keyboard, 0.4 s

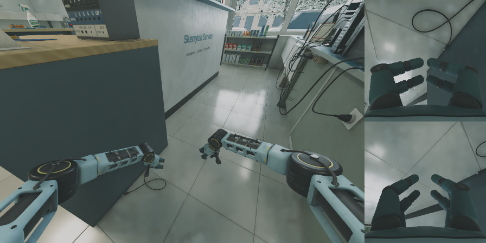R 154 614 485, -8 94 33, -97 0 -25, 23, tips 19 -20 131, 19 19 131, -19 19 131, -19 -19 131. L -167 679 456, 4 95 32, -99 0 13, 4, tips 19 10 109, 19 -10 109, -19 -10 109, -19 10 109. Base. Camera 889, 0 60 80, 100 0 0

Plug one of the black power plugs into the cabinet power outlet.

R> f35 w1 L> f35 w1
